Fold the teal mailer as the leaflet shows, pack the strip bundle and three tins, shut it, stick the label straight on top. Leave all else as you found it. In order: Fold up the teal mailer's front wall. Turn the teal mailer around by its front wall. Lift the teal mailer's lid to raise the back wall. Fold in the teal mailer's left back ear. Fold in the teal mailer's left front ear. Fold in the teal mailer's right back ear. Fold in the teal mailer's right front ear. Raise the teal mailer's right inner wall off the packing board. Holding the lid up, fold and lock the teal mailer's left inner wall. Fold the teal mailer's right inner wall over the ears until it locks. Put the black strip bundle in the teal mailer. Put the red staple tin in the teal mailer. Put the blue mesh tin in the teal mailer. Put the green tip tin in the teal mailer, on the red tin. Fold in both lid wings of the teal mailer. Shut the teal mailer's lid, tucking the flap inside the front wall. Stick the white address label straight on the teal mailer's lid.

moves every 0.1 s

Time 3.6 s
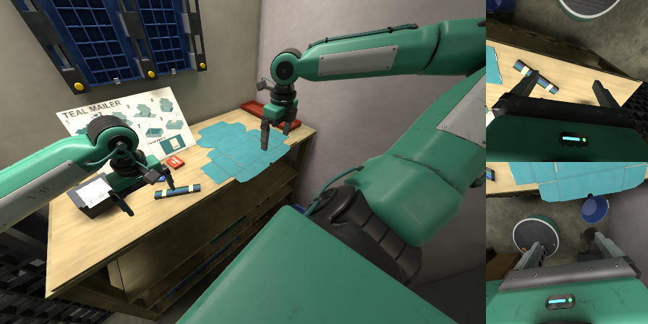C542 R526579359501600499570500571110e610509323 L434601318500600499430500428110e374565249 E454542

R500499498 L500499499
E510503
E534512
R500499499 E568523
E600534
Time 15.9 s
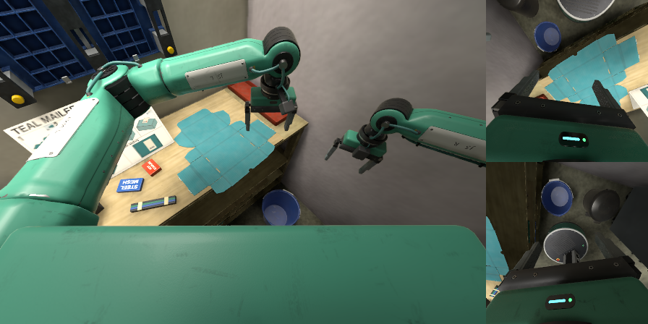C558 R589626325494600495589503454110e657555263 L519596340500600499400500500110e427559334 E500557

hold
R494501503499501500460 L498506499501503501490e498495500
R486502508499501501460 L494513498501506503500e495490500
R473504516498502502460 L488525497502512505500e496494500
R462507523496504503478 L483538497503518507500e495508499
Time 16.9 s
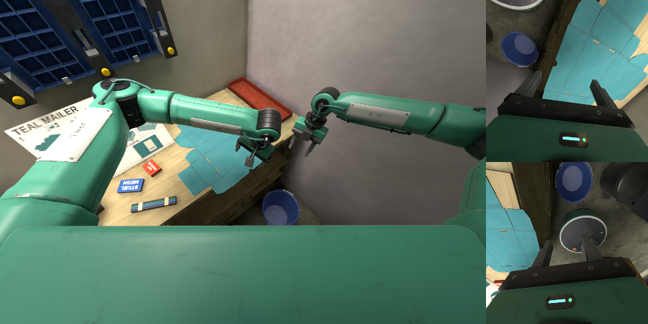C558 R552636348484597482582503443060e635562300 L504636337478596519423471556100e424566333 E500557

R441512535494506505500e451514545 L482544495504521509500
R442512536494506505500 L487530497503514506500
R442511537495506504500 L492517498502508503500
R442512536495506504500 L497506498501504501500
R442513535495506505500 L499501498
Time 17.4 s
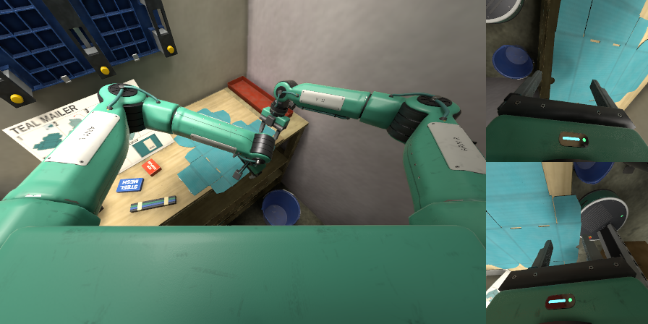C558 R521643368473592472575502434060e607570321 L499647336475593528438463569100e424569332 E500557

R442512536495506505500 L499499499
R444512535495506504500
R449511531495505504500
R457509526496504504500
R472505518498503502500
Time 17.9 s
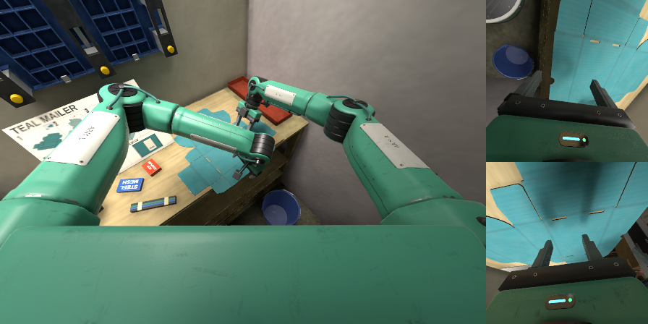C558 R494649385464587466569500427060e570579330 L499647336475593528437463569100e425569332 E500557

R484503510500502501500
R494501505
hold
hold
R500498499500500500500
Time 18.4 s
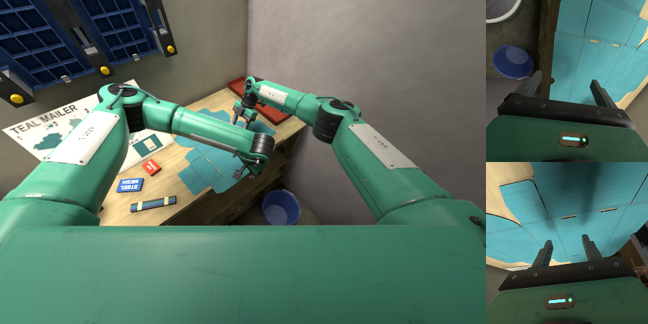C558 R491650387463587466568500426060e562579330 L499647336475593528437463569100e424569332 E500557

hold
hold
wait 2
R502499498
R503499499 L501499498
R502499499
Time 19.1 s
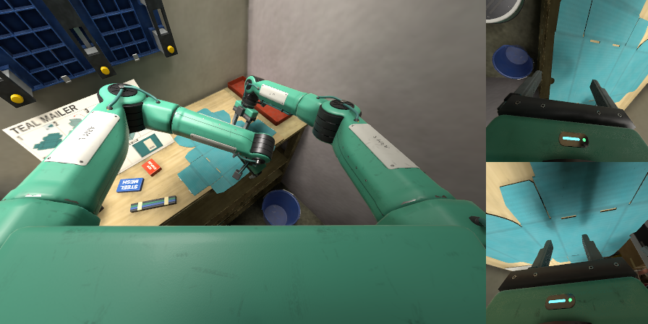C558 R492650388463587466568500426060e562579330 L499647336475593528437463569100e425569332 E500557

hold
hold
R498506497 L498505501
R496513497 L496513503
R496518497 L493521506500500501500
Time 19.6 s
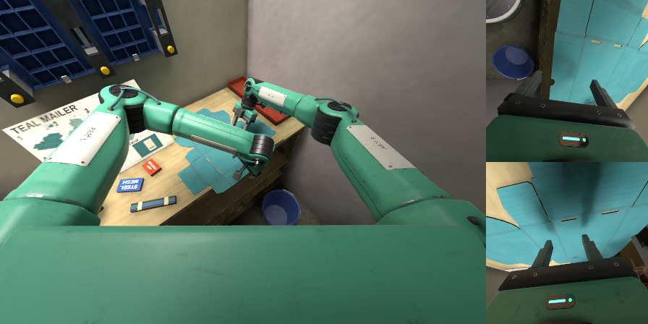C558 R491652387463587466568500426060e561581330 L499650337475593528437463569100e424570332 E500557

R497520497 L492525508
R499518497 L493522507
R500513498 L495517504
R501507498 L498508501
hold
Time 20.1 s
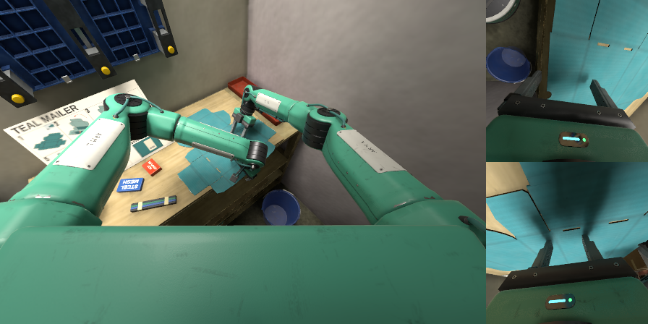C558 R490659388463587466568500426060e556584330 L496660340474593528438462569100e423575332 E500557

L500500501
hold
hold
hold
L500499501
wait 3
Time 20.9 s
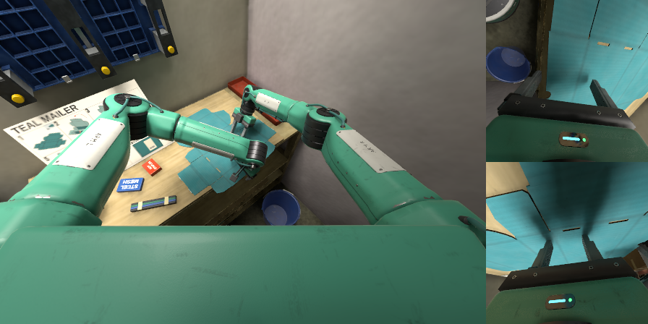C558 R490659388463586466568500426060e555584330 L496660341475593528438462569100e423575332 E500557

R501508498 L495498505501500501500
R501509498 L491496510502500502500
L492490509503500502500
L495484505503500503500
L493477508501499501500
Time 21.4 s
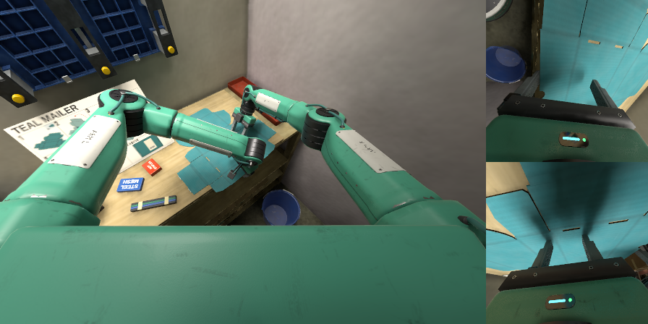C557 R490659388463586466567500426060e555585330 L493657344472591531439458568100e422572333 E500557

L491473512498499498500
L488478514494499493500
L488486514489499489490
L487494514487499488500
L487498514487500488479
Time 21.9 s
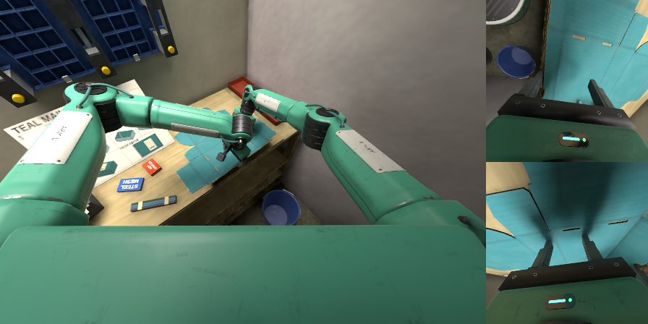C557 R490659388463586466567500426060e555585330 L488648350485598516434478572091e408566330 E500557

L485502516489500490500
L482505519493500493500
L481510520499499499500
L482515519504499504500
L487515514505500505500
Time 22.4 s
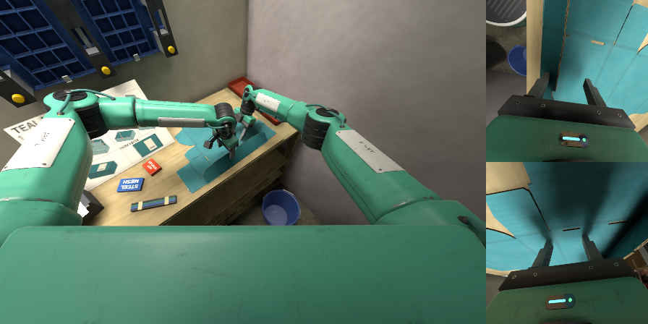C557 R490659388463586466567500426060e555585330 L480651359493599507433490573070e399569327 E500557

L493511507504500504500
L497505502502499502500
L501500497499499500480
R502504497 L510496488496500497500
R502496497 L518494480494500495463
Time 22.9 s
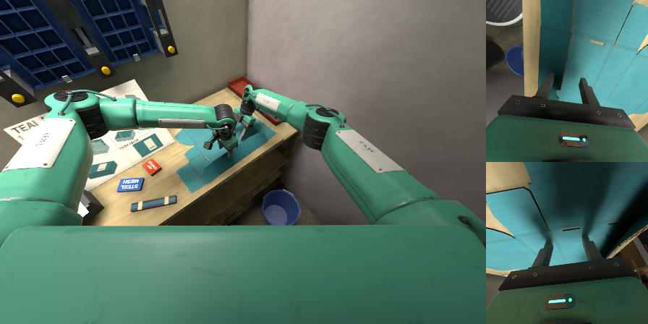C558 R490659388463586466567500426060e556584330 L480651358494600507433491574050e399569326 E500557

R503480498 L523498474495500495500
R507463499 L524503473496500497500
R521455502 L519505478
R536457504e533476504 L513504486499500500475
R547463503 L506503492
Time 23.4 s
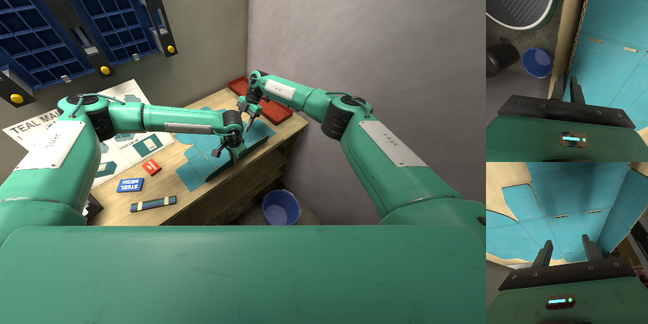C558 R498642388463587467568500426060e571575331 L490652346499600500433499574004e403572327 E500557

R550471497499500501530
R552481486
R551490473
R550497466
R548500464 L500502498
